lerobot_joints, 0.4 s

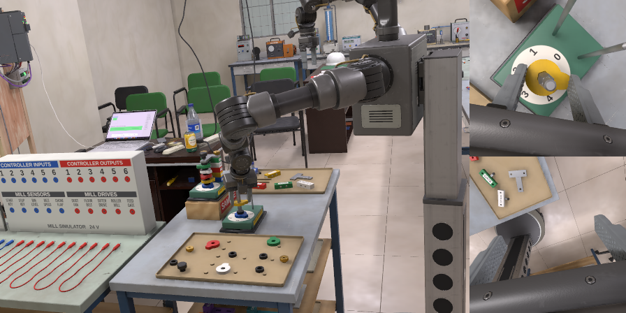R joints -26 140 33 100 -77 42 131, 469 -425 488, 0 0 -100, 0 -100 0, 110. L joints 84 41 -115 104 -36 -14 -87, 543 207 101, 28 -34 -90, -78 -62 0, 51. Torso joints 828. Base. Camera -280 1692 746, 47 -84 -27, -88 -45 -12
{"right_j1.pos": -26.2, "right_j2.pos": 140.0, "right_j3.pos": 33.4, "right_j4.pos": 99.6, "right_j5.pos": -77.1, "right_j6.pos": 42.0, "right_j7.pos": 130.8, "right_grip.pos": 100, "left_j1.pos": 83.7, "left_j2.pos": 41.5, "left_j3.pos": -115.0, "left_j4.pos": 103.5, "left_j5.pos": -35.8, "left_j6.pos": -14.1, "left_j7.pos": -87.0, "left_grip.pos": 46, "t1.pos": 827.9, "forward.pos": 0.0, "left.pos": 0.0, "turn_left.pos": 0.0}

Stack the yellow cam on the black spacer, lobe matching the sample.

{"right_j1.pos": -26.5, "right_j2.pos": 139.9, "right_j3.pos": 33.5, "right_j4.pos": 99.9, "right_j5.pos": -76.8, "right_j6.pos": 41.7, "right_j7.pos": 131.1, "right_grip.pos": 100, "left_j1.pos": 80.8, "left_j2.pos": 40.3, "left_j3.pos": -116.5, "left_j4.pos": 100.3, "left_j5.pos": -31.9, "left_j6.pos": -14.4, "left_j7.pos": -89.5, "left_grip.pos": 33, "t1.pos": 830.6, "forward.pos": 0.0, "left.pos": 0.0, "turn_left.pos": 0.0}
